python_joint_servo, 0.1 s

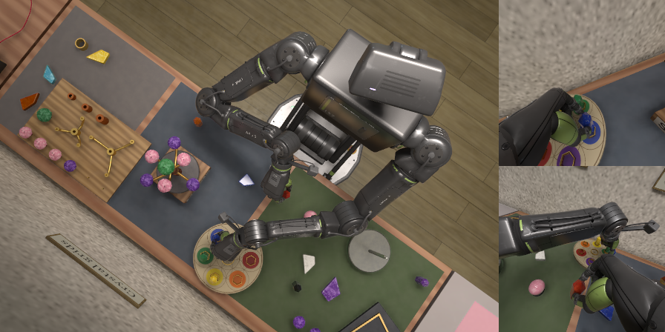R joints 48 29 -64 139 27 -96 90, 360 -7 179, 0 38 -92, 100 2 0, 11, tips 15 27 124, 15 62 126, 7 45 62, -11 43 56, -22 42 51. L joints 54 -2 -53 65 23 -63 59, 612 -100 99, 0 -36 -93, -100 -1 0, 11, tips 15 -28 124, 15 -63 125, 6 -45 63, -10 -43 56, -22 -42 51. Torso joints 453. Base. Camera 444 -89 1452, -7 -5 -100, -59 81 0
right.servo_j([0.835, 0.514, -1.114, 2.425, 0.470, -1.677, 1.565])
right.gripper.move(0.011)
right.move_thumb(0.015, 0.027, 0.124)
right.move_index(0.015, 0.062, 0.126)
right.move_middle(0.007, 0.045, 0.062)
right.move_ring(-0.011, 0.043, 0.056)
right.move_little(-0.022, 0.042, 0.051)
left.servo_j([0.942, -0.028, -0.932, 1.132, 0.403, -1.104, 1.028])
left.gripper.move(0.011)
left.move_thumb(0.015, -0.028, 0.124)
left.move_index(0.015, -0.063, 0.125)
left.move_middle(0.006, -0.045, 0.063)
left.move_ring(-0.010, -0.043, 0.056)
left.move_little(-0.022, -0.042, 0.051)
torso.move(0.453)
base.move(0.000, 0.000, 0.000)

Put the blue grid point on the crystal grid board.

right.servo_j([0.837, 0.513, -1.111, 2.426, 0.474, -1.679, 1.565])
right.gripper.move(0.000)
right.move_thumb(0.016, 0.042, 0.120)
right.move_index(0.018, 0.046, 0.121)
right.move_ring(-0.010, 0.042, 0.056)
right.move_little(-0.022, 0.041, 0.051)
left.servo_j([0.942, -0.024, -0.941, 1.133, 0.402, -1.093, 1.042])
left.gripper.move(0.000)
left.move_thumb(0.016, -0.042, 0.120)
left.move_index(0.017, -0.050, 0.121)
left.move_ring(-0.010, -0.042, 0.056)
left.move_little(-0.021, -0.041, 0.052)
